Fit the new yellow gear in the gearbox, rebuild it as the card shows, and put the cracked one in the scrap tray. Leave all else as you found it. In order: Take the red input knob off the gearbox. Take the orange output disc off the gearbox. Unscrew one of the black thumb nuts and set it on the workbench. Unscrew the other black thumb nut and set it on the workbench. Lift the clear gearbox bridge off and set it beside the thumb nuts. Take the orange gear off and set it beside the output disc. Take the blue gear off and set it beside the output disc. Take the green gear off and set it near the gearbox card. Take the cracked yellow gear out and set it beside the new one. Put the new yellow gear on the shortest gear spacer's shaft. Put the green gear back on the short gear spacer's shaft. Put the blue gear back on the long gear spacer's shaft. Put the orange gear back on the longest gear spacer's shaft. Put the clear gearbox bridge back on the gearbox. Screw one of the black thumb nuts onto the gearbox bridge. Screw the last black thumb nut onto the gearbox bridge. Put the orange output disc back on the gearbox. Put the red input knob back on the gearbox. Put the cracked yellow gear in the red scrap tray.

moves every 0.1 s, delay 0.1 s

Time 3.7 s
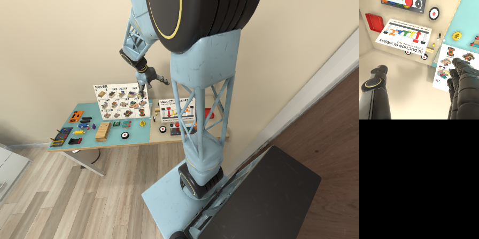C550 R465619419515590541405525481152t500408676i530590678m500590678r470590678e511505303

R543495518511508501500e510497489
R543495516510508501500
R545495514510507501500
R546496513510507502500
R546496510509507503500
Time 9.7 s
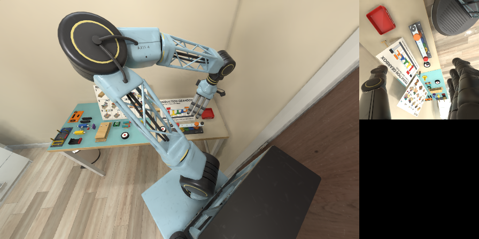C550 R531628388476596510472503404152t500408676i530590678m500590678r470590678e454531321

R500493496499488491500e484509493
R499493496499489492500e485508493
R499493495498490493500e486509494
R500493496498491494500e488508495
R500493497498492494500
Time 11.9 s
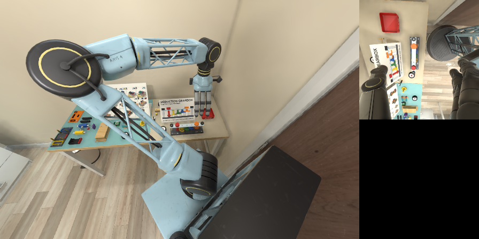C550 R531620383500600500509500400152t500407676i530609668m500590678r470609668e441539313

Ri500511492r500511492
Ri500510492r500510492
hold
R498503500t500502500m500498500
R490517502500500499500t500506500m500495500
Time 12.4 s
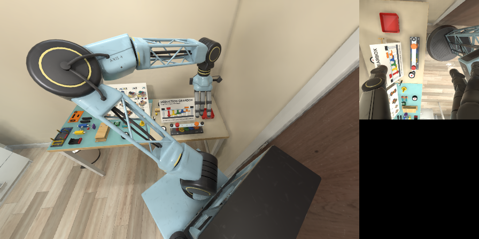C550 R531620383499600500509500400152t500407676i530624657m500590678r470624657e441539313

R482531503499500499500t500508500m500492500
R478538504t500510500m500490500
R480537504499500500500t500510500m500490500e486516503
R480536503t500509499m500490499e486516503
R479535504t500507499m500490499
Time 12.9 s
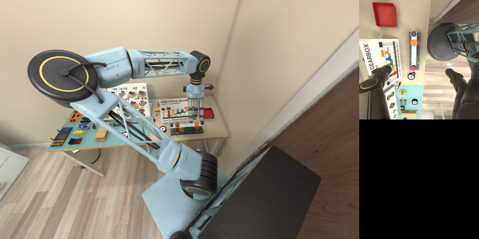C550 R522637385501600498509498400132t500421677i530625657m500576679r470625657e433547314

R480534503500499500500t500506500m500490500
R482533503t500506500m500489500
R482532503500500500500t500507500m500489500
R483530503t500508500m500489500
R484528503499500500500t500508500m500489500e490515504
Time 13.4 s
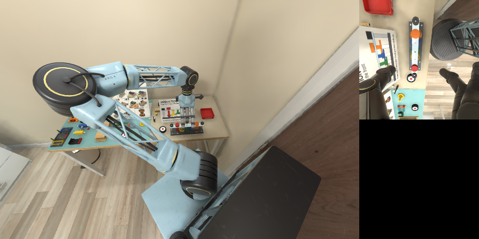C550 R512655386501600497509497400106t500430676i530625657m500559678r470625657e428554315

R485526503t500509500m500489500e491515504
R486524503t500509500m500488500e492513503
R487522502t500509499m500488500
R489520502t500509499m500488500
R490518502t500509500m500489500
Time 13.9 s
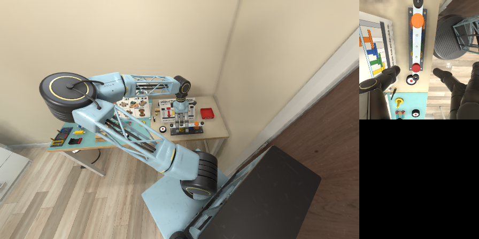C550 R504669388501600496509496401077t500442676i530625657m500542678r470625657e423561317

R491515502500500500500t500509500m500495500
R492513501t500510500m500495500
R494511501t500511500
R496508501t500512500m500498500
R497505501t500507500
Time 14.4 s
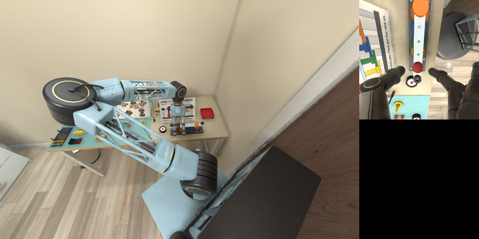C550 R500676389501600496509496401054t500456676i530625657m500533678r470625657e421565317

R498504500t500509498i500497503m500484496r500497503
R499508500t500501500i500499500m500499500r500499500
R500511500t500503501m500503501e498508506
R501511500t500502501i500501499r500501499
R500509500i500503497r500503497
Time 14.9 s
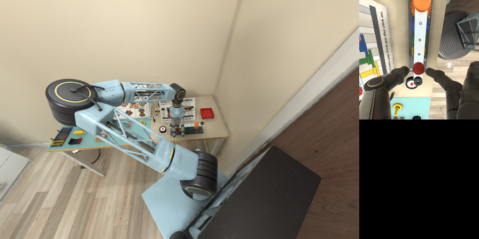C550 R499681389501600496509496401044t500463676i530620661m500530678r470620661e420567319

R500505500i500503497r500503497
R500502500i500505496r500505496
hold
Ri500505496r500505496
Ri500504497r500504497
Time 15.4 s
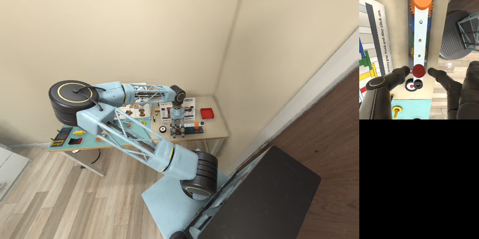C550 R499683389501600496509496401044t500465676i530623659m500532678r470623659e420568319

Ri500502498r500502498
Rt500502500m500497500
R499499499t500505500m500495500
Rt500505500i500501499m500495500r500501499
Rt500505500m500495500
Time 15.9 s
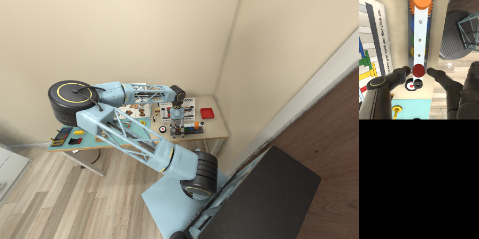C550 R499682389501600496509496401037t500468676i530623659m500528678r470623659e420568319

R500500500499500500500t500505500m500495500
Rt500505500m500495500
Rt500505500m500495500
Rt500501499m500498499
Rt500509497i500499500m500486495r500499500
R500500500t500516494i500496503m500475489r500496503
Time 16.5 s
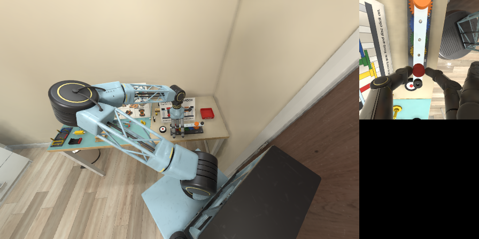C550 R499682388501600495509495401028t500472676i530623659m500524678r470623659e420568319

R500499500t500521492i500493506m500469486r500493506
R500495500i500494505r500494505
R500491500500501500500t500521492i500495503r500495503
R500488500i500496503r500496503
R500485500500500500500i500496503r500496503
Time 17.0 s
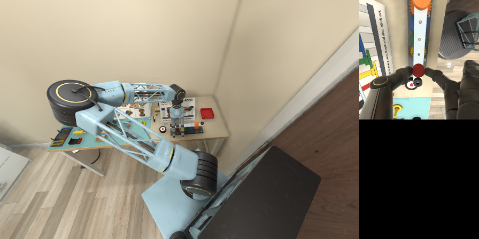C550 R499680388501600495508495400025t500474675i530611668m500522677r470611668e421566318

R501483500i500494504r500494504
R501483500i500498501r500498501
R500483501e501495493
R501484500i500499500r500499500e501496495
R507486500i500496502r500496502e504495501
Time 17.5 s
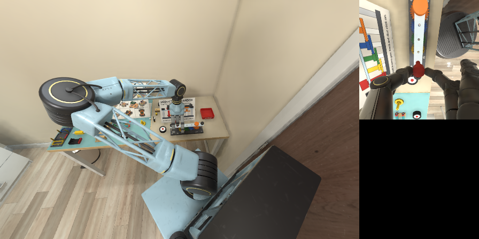C550 R499671389501600496509496400025t500474675i530607670m500522677r470607670e422562314

R517490501i500495503r500495503
R530493502i500494503r500494503
R541495503
R548497503e522491537
R550499503i500497501r500497501e524493540
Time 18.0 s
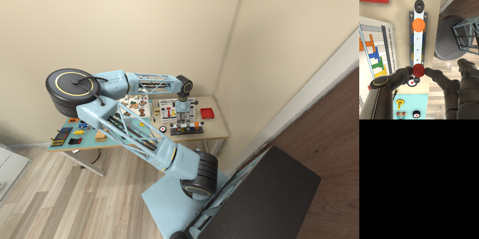C550 R514666389501600495509495400025t500474675i530599674m500522677r470599674e430557326

R550501503i500496501r500497501e526494541
R551503503i500496501r500496501e529495541
R551507503e531497542
R550510502e532500542
R548513502e533502541
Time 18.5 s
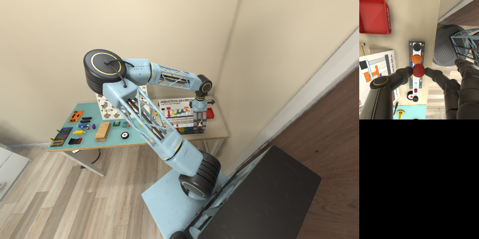C550 R541668391500600495509495401025t500474675i530594676m500522677r470594676e447554349

R543517502e532505538
R532523502e525509532
R519528502501500499500e517513526
R508533501e509516521
R502536500e505518519
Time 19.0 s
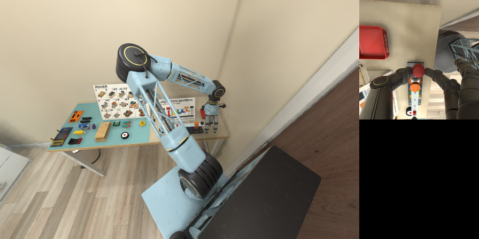C550 R558680392501600495509495401025t500474675i530594676m500522677r470594676e459560367

R500537500e504519517
R500535500e504518516
R500530500e504516514
R500523500e503513511
R500515500
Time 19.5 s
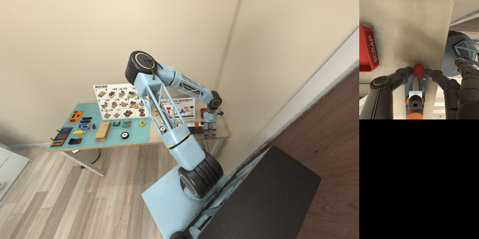C550 R558699392501600495509495401025t500474675i530594676m500522677r470594676e462569375

R500508499
R499503500
hold
hold
hold
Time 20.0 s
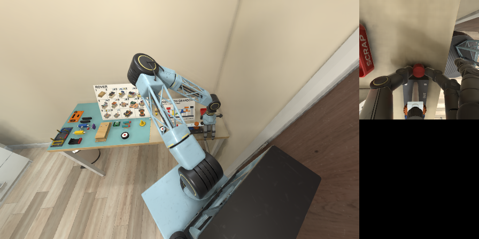C550 R558702392501600495509495401025t500474675i530594676m500522677r470594676e462570376

Rt500514495m500478492
Rt500504499m500493498
Rt500499500m500501500
hold
Rt500499500
R500499500t500499500m500500499
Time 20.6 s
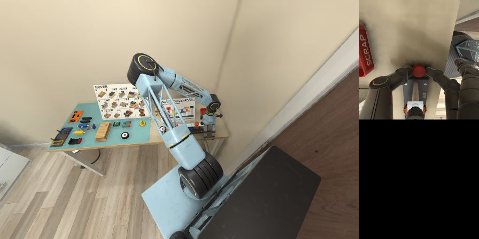C550 R558702392501600495509495401029t500473675i530594676m500525678r470594676e462570376

R500494500t500496500i500502499m500502500r500502499
R500487500t500491500i500512494m500508500r500512494
R500474499t500490500i500520489m500510500r500520489
R501463499t500494500i500517490m500507500r500517490e495480482
R500456500i500514491r500514491e493479479
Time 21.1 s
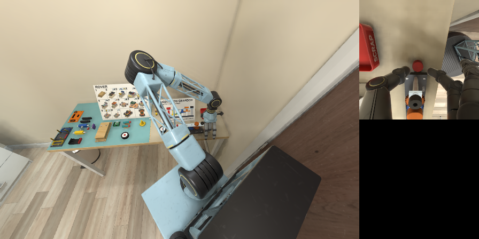C550 R558692392501600496509496400047t500463676i530611667m500533678r470611667e460564371

R497456500i500511492r500511492e491479477
R480462500i500509493r500509493e479482468
R461471500i500506495r500506495e467489460
R450486500e463497459
R452501500e467503467
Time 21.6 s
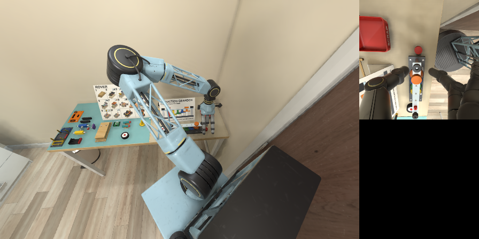C550 R545674392502600496509496400048t500463676i530624657m500534678r470624658e448556353

R471513500e481507485
R490518500e495508503
R500520500e503508511
R500518500e503507510
R499511500e502505506
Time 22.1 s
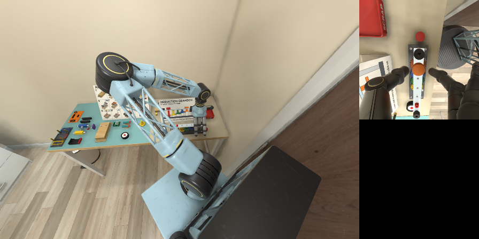C550 R537683392501600495509495401048t500463676i530624657m500534678r470624657e443560351

Re501502503
hold
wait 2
Rt500501500m500499500
R500500500t500504500m500496500
hold
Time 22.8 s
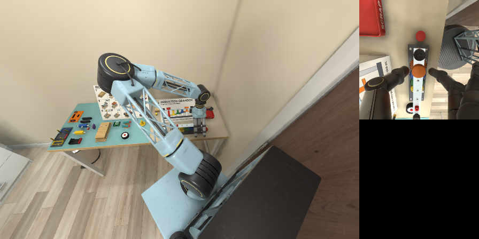C550 R537684392501600496509495400046t500464676i530624657m500533678r470624657e443561352

Rt500504500m500496500
Rt500504500m500496500
Rt500504500m500496500
Rt500504500m500496500
Rt500504500m500496500
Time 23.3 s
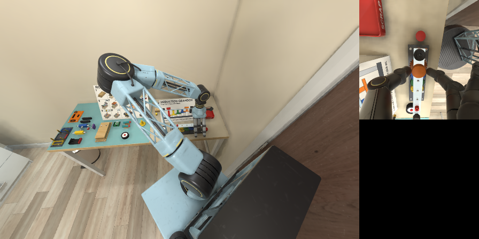C550 R537684392501600496509495400034t500470676i530624657m500527678r470624657e443561352

Rt500502500m500496499
R500497500t500510497i500495504m500484494r500495504
R500492500t500517494i500493506m500473489r500493506
R500488500t500520493i500493506m500470488r500493506
R500486499t500521493i500492506r500492506
R501486500i500492506r500492506
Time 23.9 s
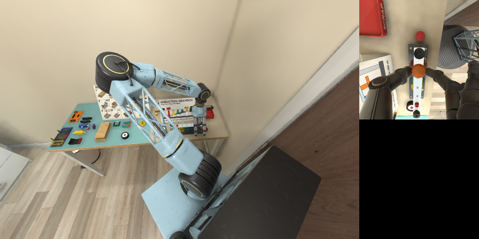C550 R537680392501600496509496400029t500472675i530617664m500524677r470616664e443559349

R504486500i500492506m500471488r500492506
R520490501i500492505r500492505
R539496502i500492505r500492505e527498528
R550504502e536502538
R548511501i500493504r500493504e537505539
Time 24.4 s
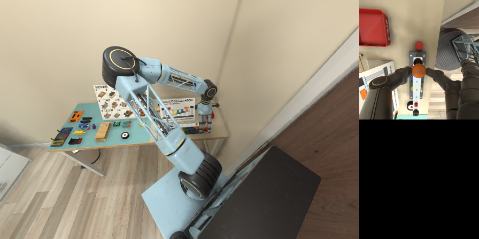C550 R551676392501600495509495401029t500472675i530605672m500524677r470605672e453556358

R529520500e525509529
R510528500e511514520
R500534500e504518517
R499535500i500498501r500498501e504518517
R500532500e504515514
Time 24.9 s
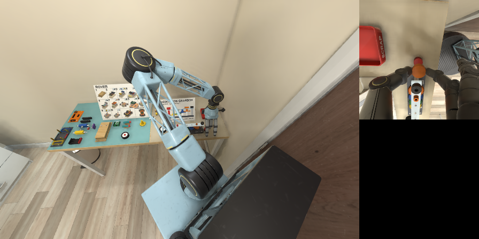C550 R559692393501600495509495401029t500472675i530599675m500524677r470599675e461564371

R499525500e503513511
R499516500e502510507
R500509500e501505504
Re501502502
hold
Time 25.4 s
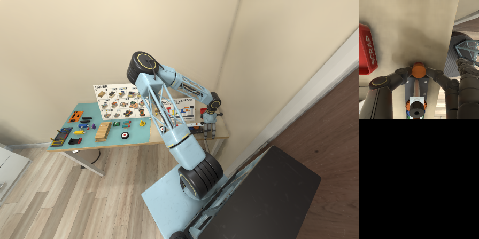C550 R558700393501600495509495401029t500472675i530598675m500524677r470598675e462568375

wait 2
Rt500510497m500485495
R500500500t500501500m500499500
Rt500499500m500501500
hold
Rt500499500
